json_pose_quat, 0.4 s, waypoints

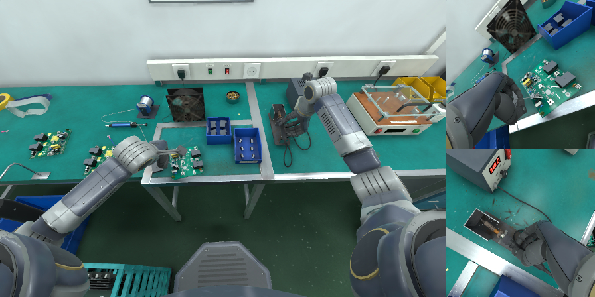R 601 -280 63, 23 57 -79, 6 -81 -58, 9, tips 21 37 123, 21 62 125, 4 59 127, -12 56 122, -27 56 109. L 442 191 58, -4 1 -100, -99 -9 4, 0, tips 18 -40 107, 19 -50 108, 7 -45 64, -10 -42 57, -22 -41 52. Base. Head -2 54. Camera 106 -3 606, 58 -2 -81, -4 -100 0
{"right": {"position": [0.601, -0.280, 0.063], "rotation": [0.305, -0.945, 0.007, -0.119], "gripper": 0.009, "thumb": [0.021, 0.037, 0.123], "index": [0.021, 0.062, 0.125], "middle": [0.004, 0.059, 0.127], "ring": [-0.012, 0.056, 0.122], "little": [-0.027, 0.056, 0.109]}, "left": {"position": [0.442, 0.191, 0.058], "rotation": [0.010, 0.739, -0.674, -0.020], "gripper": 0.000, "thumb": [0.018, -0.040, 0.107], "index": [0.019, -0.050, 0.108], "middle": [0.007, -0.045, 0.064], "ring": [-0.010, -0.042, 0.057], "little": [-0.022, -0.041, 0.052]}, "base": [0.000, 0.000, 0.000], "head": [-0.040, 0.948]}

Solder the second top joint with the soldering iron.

{"right": {"position": [0.601, -0.281, 0.077], "rotation": [0.305, -0.945, 0.009, -0.116], "gripper": 0.000, "thumb": [0.021, 0.076, 0.102], "index": [0.020, 0.039, 0.116], "middle": [0.005, 0.041, 0.118], "ring": [-0.011, 0.050, 0.119], "little": [-0.027, 0.054, 0.109]}, "left": {"thumb": [0.019, -0.045, 0.104], "index": [0.020, -0.046, 0.105], "ring": [-0.011, -0.041, 0.058], "little": [-0.021, -0.041, 0.053]}}
